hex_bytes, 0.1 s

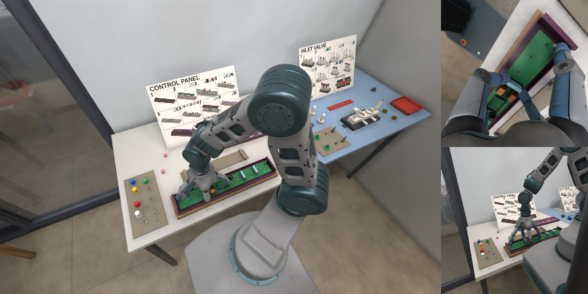R -64 704 330, 0 100 0, -28 1 96, 30, tips 0 -25 157, 102 0 154, 0 24 157, -102 0 153. Base. Head -23 52. Camera 759, 0 79 61, 100 0 0

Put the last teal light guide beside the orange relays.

8008007F9800800800D3F8007E080780080080080083380D800800800800800800800800
